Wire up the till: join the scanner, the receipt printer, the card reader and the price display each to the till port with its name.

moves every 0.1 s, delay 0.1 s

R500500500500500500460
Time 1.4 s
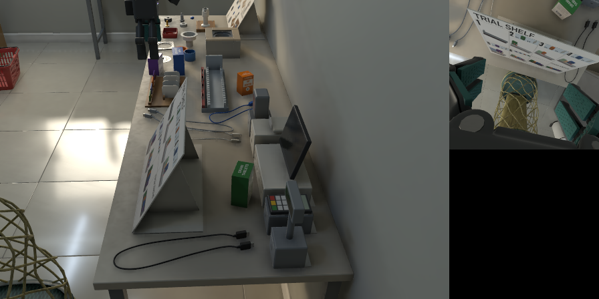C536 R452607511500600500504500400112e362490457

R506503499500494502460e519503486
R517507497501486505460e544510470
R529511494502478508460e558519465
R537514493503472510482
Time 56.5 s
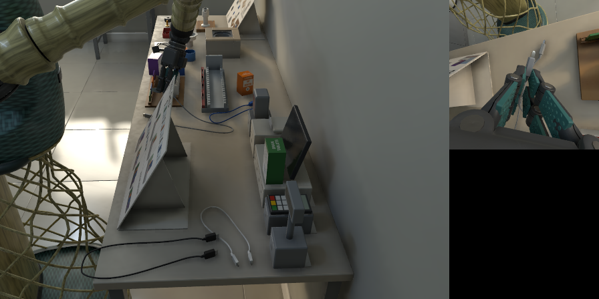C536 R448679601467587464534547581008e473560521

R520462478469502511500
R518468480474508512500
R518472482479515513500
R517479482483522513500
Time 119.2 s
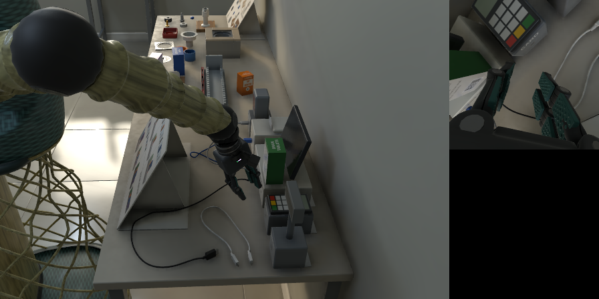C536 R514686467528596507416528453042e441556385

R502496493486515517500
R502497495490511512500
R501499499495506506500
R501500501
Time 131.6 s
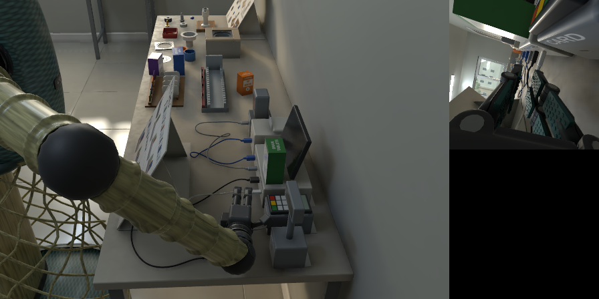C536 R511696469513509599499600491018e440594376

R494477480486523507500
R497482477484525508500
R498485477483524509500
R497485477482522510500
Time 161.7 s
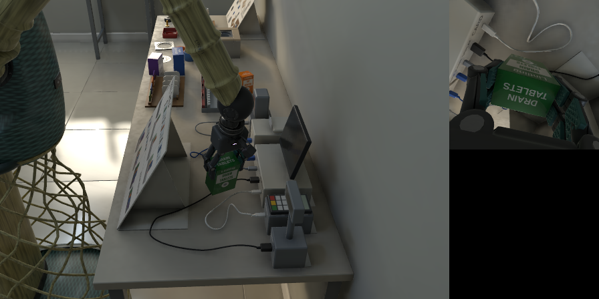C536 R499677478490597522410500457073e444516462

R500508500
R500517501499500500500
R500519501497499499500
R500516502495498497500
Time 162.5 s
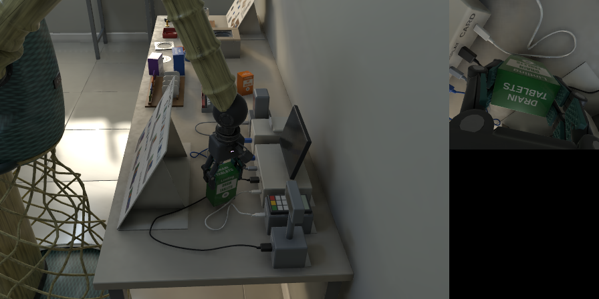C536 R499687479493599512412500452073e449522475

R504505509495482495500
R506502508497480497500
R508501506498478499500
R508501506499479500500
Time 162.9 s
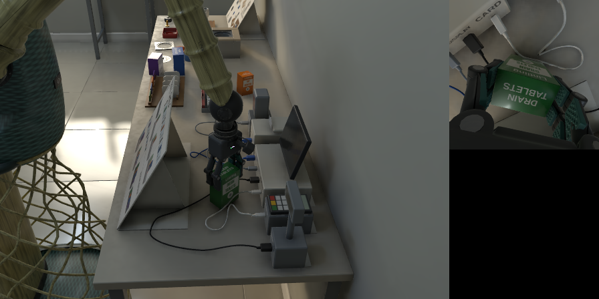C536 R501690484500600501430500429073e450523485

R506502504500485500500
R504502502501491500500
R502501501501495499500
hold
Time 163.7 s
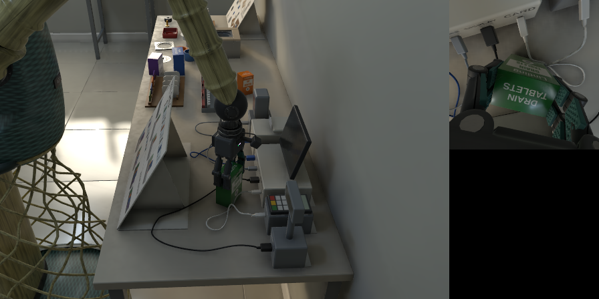C536 R504691486500600500450500413073e451525483

hold
R500497501
R499487501
R499476500
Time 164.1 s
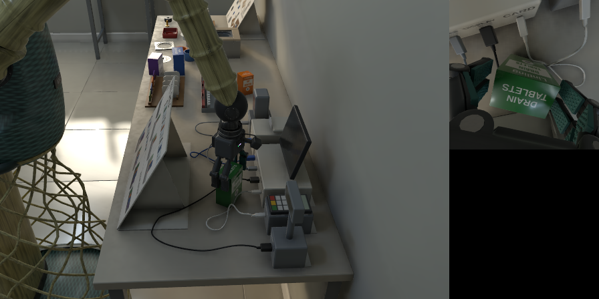C536 R504691485500600500450500413098e451525483

R499466497
R499458492e476472487
R499452483e471469481
R498450475
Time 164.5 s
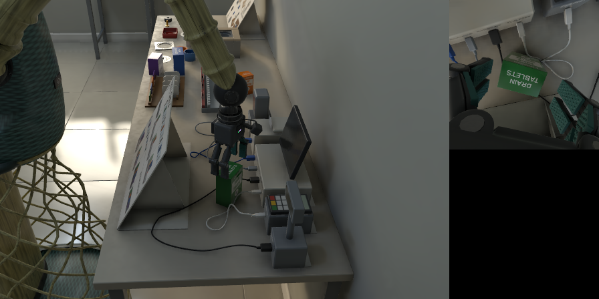C536 R503677484500600500450500413098e443515481

R497451473
R497454476
R498464481
R499476487
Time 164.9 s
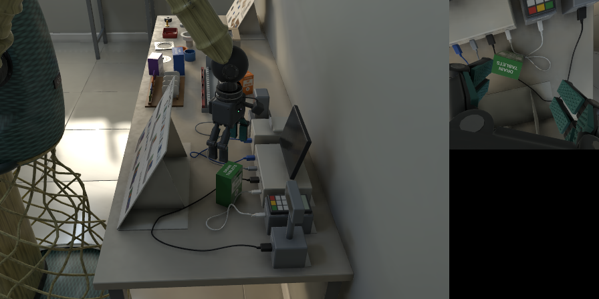C536 R502656473501600500450501413098e428502472

R500488494
hold
hold
hold
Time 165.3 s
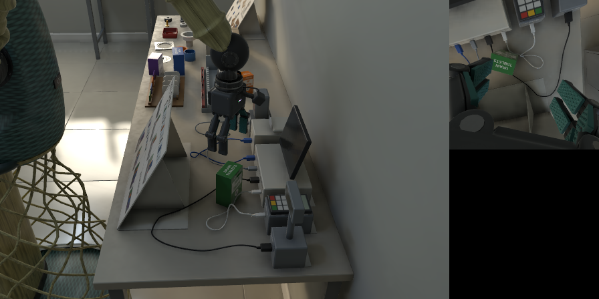C536 R502649469500600500450500413098e424499470

R499500500
hold
R500500500
hold
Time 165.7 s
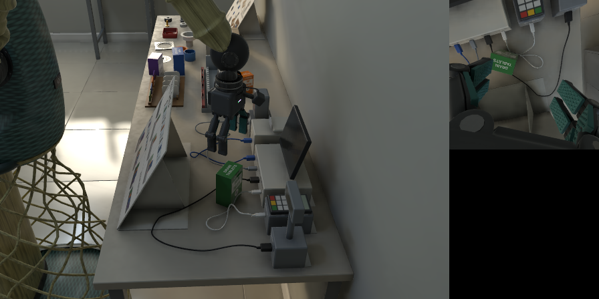C536 R502649469500600500450500413098e424499470

hold
hold
hold
hold
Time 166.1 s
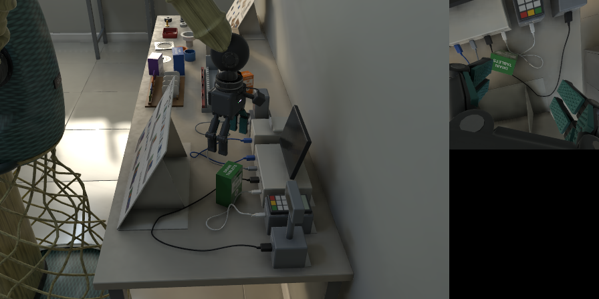C536 R502649469500600500450500413098e424499470

hold
hold
hold
hold
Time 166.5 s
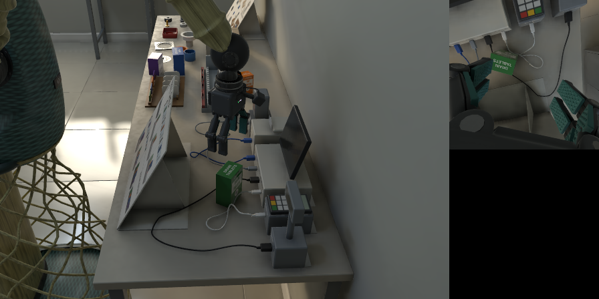C536 R502649469500600500450500413098e424499470

done
